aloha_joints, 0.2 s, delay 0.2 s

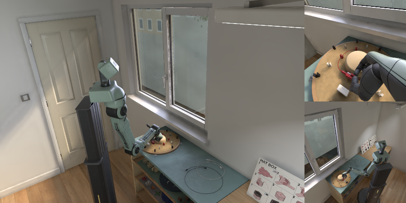R joints -60 10 85 16 -65 24, 270 532 67, -47 18 -86, 68 70 -23, 0, tips 23 44 128, 25 66 131, 8 54 76, -13 51 68. Torso joints 767. Base. Camera 434 -1442 1381, -7 91 -41, 100 5 -6
[-1.047, 0.178, 1.490, 0.285, -1.136, 0.411, 0.00, 0.023, 0.044, 0.128, 0.025, 0.066, 0.131, 0.008, 0.054, 0.076, -0.013, 0.051, 0.068, 0.767, 0.000, 0.000, 0.000]

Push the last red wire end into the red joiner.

[-0.997, 0.167, 1.480, 0.392, -1.115, 0.245, 0.00, 0.025, 0.060, 0.118, 0.028, 0.052, 0.123, 0.008, 0.054, 0.076, -0.013, 0.051, 0.068, 0.767, 0.000, 0.000, 0.000]
